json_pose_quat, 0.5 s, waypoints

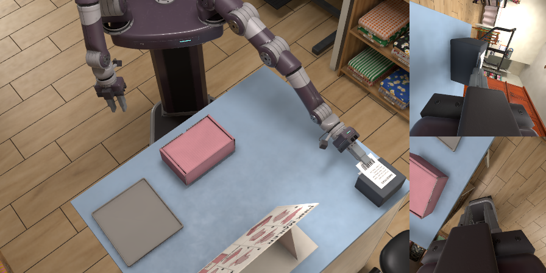R 411 -179 185, 18 11 -98, -13 -98 -13, 30. L 647 666 83, 77 58 -25, 20 15 97, 0. Base. Camera 1498 178 1584, -55 -3 -83, 5 100 -7
{"right": {"position": [0.411, -0.179, 0.185], "rotation": [0.059, -0.992, 0.069, -0.086], "gripper": 0.030}, "left": {"position": [0.647, 0.666, 0.083], "rotation": [0.274, 0.353, 0.708, 0.547], "gripper": 0.000}, "base": [0.000, 0.000, 0.000]}

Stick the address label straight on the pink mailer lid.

{"left": {"position": [0.590, 0.624, 0.159], "rotation": [0.273, 0.353, 0.713, 0.541]}}
